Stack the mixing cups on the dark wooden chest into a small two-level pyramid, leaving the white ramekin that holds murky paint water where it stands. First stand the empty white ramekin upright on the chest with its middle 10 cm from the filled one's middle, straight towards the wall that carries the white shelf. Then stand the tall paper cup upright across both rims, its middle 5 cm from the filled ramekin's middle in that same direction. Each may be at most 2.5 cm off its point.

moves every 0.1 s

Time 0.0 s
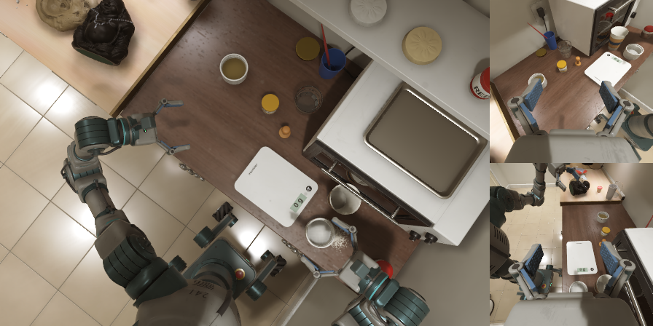C583 R536720235432542560565496576096e577773179 L462740304586548517511514402096e380783282

R500499498 L500498498
L506500495499501500500
L516502490497503500500
L528505483495504500500
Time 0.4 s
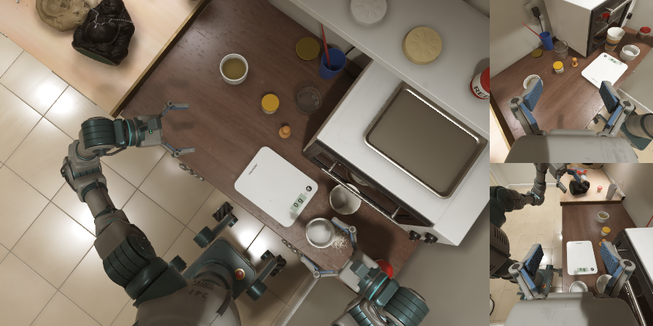C583 R536720235432542560565496576096e577773179 L467741302586549513509510401096e380782283

L538507477493505501495
L544508474491506501500
L545509473491506501495
L539509476493505501500
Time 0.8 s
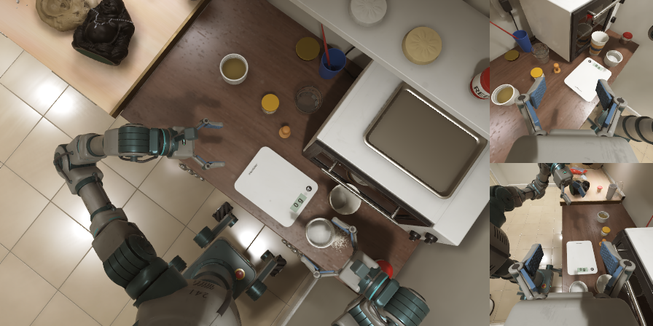C583 R536720235432542560565496576096e577773179 L485746291585553499500498400086e380771288

L529507480495503501500
L523504482496502501500e496463508
L522504484496502500491e501468508
L523506484496502501500e518494514
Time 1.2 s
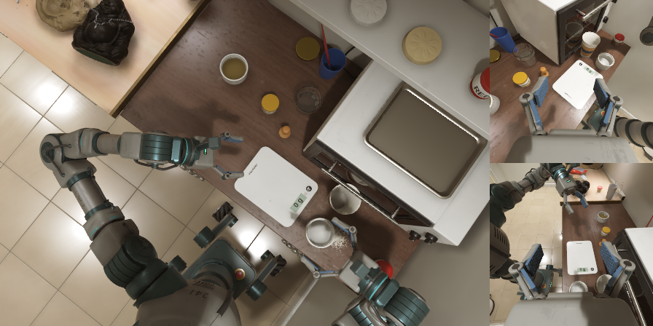C583 R536720235432542560565496576096e577773179 L496749283584555493498491400077e379756292

L525507482496501502500e538520520
L527507481496501503486e547527521
L530509477496500505500
L534512470497499507480
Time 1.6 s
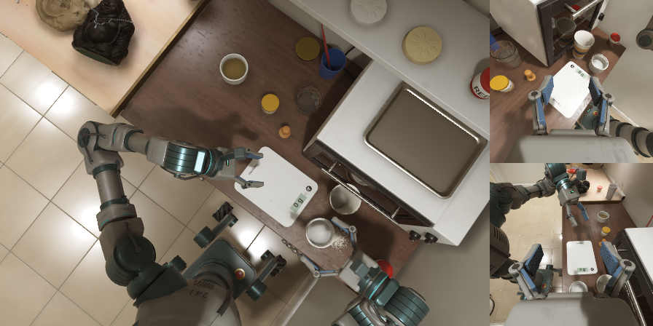C583 R536720235432542560565496576096e577773179 L508754274580560489498485401061e399764301

L537515466498499508500
L536519466500498509486
L534522466501497509500
L532523468503496508494
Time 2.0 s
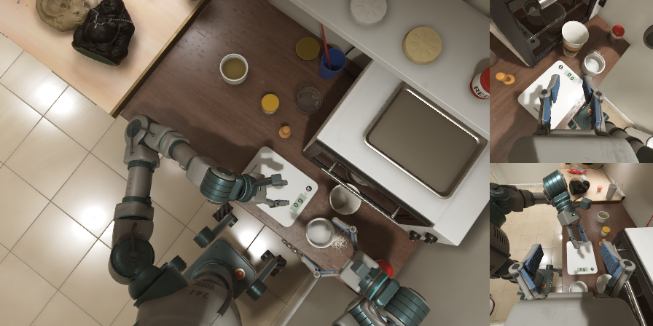C583 R536720235432542560565496576096e577773179 L523763259571570492503486401039e429769304

L531526469504497506500
L531528470505497505500
L530529471505497505500
L528529472506497505500
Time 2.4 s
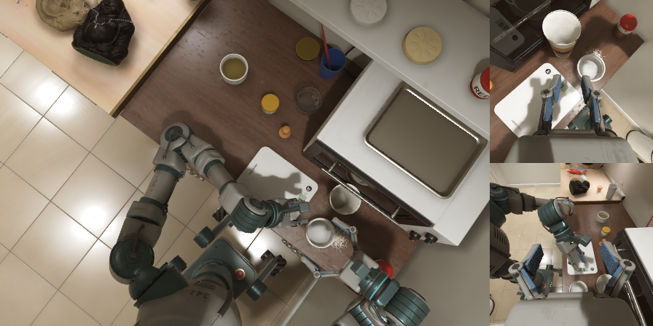C583 R536720235432542560565496576096e577773179 L535774248566575500507493401036e452773299

L524525477506497503500
L517518484504498502497
L508511491502499501497
L502504496501499500497
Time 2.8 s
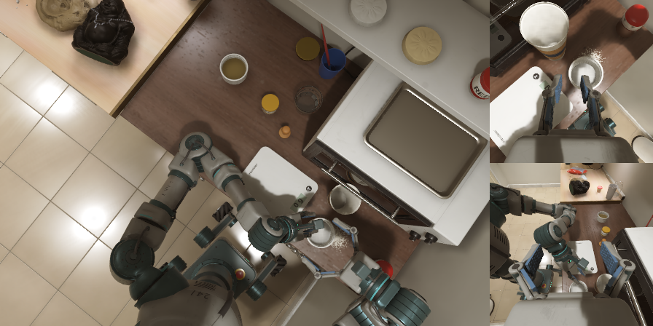C583 R537720235432542560565496576096e577773179 L543783240563577507511500401033e464775292

hold
hold
hold
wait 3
L498498500
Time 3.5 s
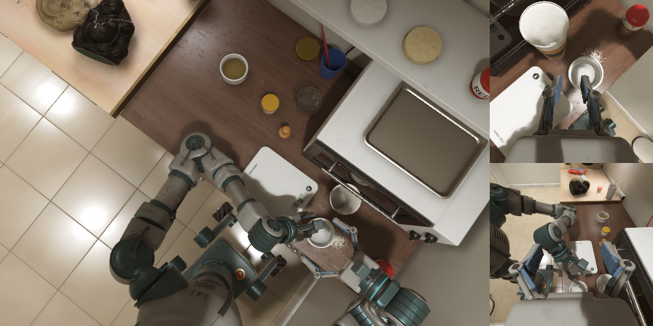C583 R536720235432542560565496576096e577773179 L543783240563577507511500401033e465776292

L498497500
hold
hold
L499500500
L502506500
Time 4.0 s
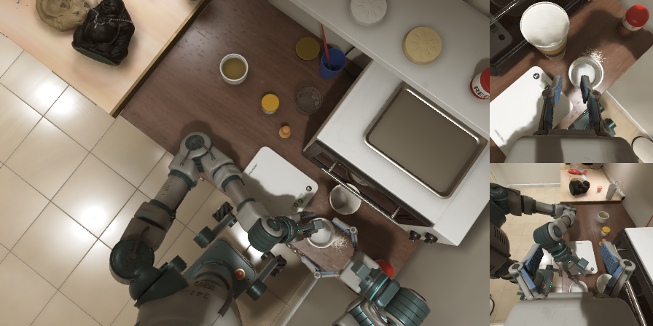C583 R536720235432542560565496576096e577773179 L543783240563577507511500401033e464775292

L506514501
L511522502
L513529503
L512528503
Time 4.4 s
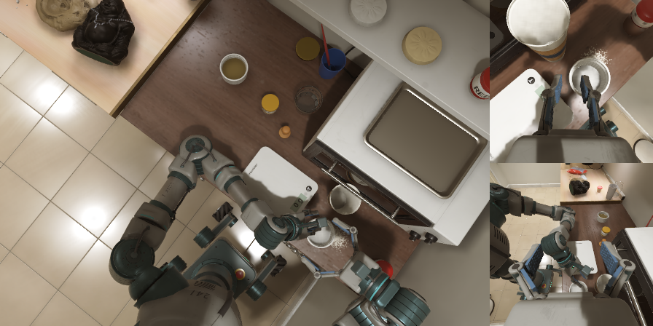C583 R536720235432542560565496576096e577773179 L548793241563577507511500401033e463780291

L509524503
L506518502
L504513500
L502506499
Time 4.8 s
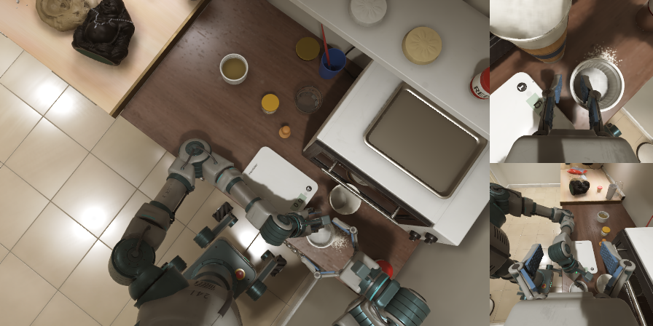C583 R536720235432542560565496576096e577773179 L551802242563577507511500401033e461784289

L500501499
hold
L498498500500500500467
L499498500
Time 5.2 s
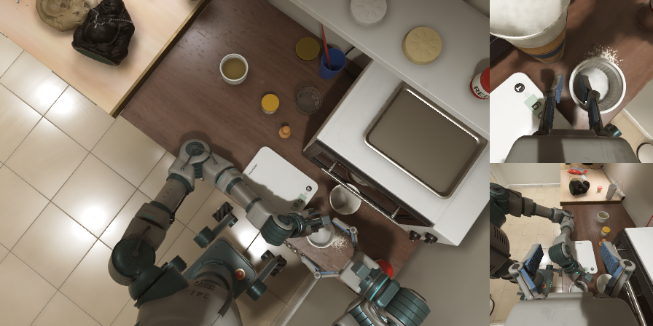C583 R536720235432542560565496576096e577773179 L552802242563577507511500401031e461785289

hold
hold
hold
hold
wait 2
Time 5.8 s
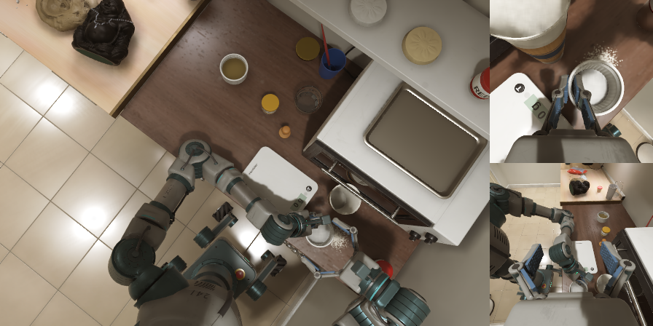C583 R536720235432542560565496576096e577773179 L552802242563577507511500401009e461785289

L494488502501499500500
L487477506
L479470516500497499500
L471468527500495499500
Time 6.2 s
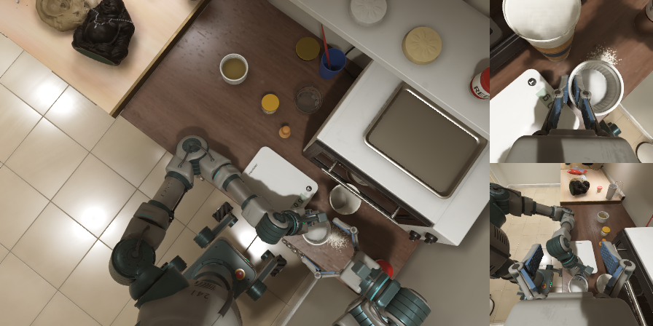C583 R537720235432542560565496576096e577773179 L547795245563577509514501401009e459781292

L467473535500494500500
L467479541500492500500
L468484544500492500500
L469486546500492500500e455484514
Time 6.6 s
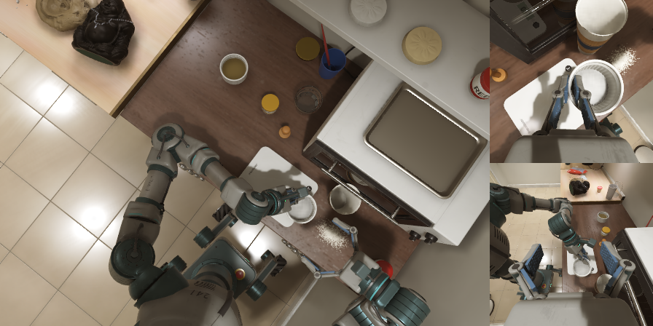C583 R536720235432542560565496576096e577773179 L534786263562577515524501403009e443776300

L471487548500491500500
L474488548500490500500
L476490550500489500500
L479491550500489500500
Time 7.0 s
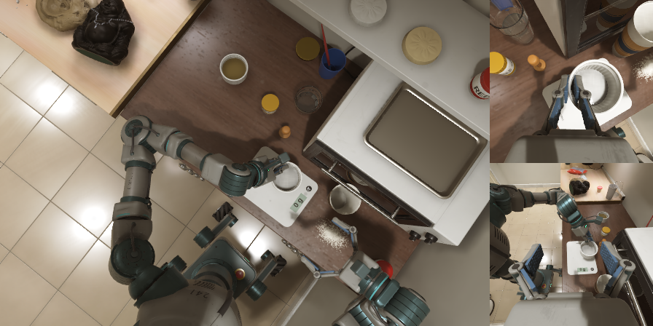C583 R536720235432542560565496576096e577773179 L523782285559577524537500407009e424769304

L481492551500489500500
L483492551500488500500
L483492552501488500500
L485493551501489500500
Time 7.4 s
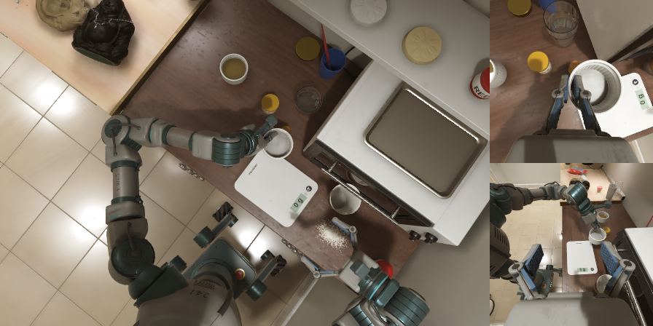C583 R536720235432542560565496576096e577773179 L516779308554578533553500415009e414765304

L485492552501489499500
L485492551501489499500
L485493550500489500500
L486493547500490500500
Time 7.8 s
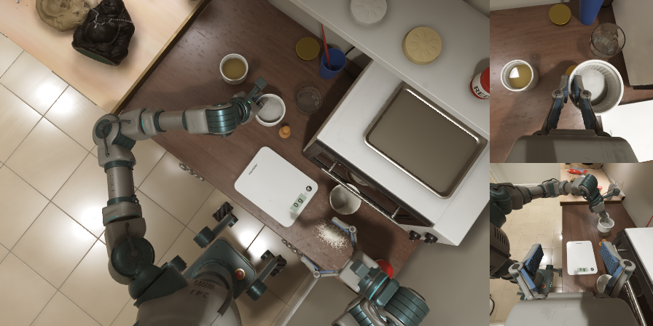C583 R536720235432542560565496576096e577773179 L510777332547578542566500425009e410763304

L490494536501492500500
L493495524501494500500
L497496511
L499497502
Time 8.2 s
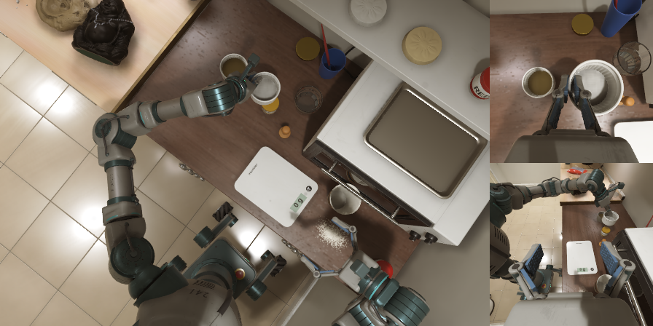C583 R536720235432542560565496576096e577773179 L507776345543578546572500431009e410762304

L500497498
hold
L500497498500500499500
L500498498
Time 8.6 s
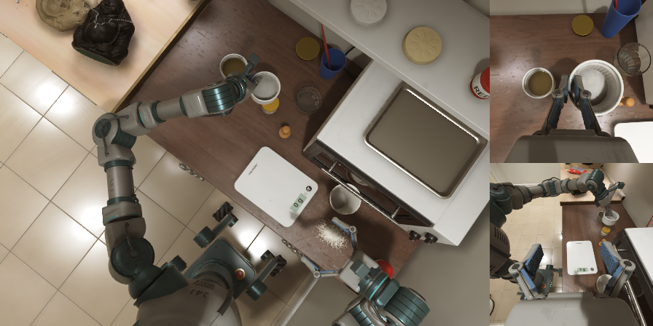C583 R536720235432542560565496576096e577773179 L507776345544577546572500431009e410762304

L499497504500499500500
L496496515500497500500
L492496528500494500500
L489496541500492499500
